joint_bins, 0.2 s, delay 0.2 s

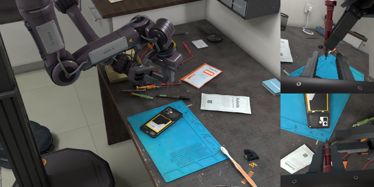R joints 4 0 -9 100 60 -95 -80, 474 -214 159, 18 10 -98, -50 87 0, 14. L joints 26 7 -88 55 28 25 -120, 457 -190 132, 50 -87 1, -82 -47 31, 34. Torso joints 864. Camera 67 -1123 863, 24 75 -61, 94 -34 -4

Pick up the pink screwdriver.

128 128 128 128 128 128 128 0 129 122 129 120 127 130 129 79 128
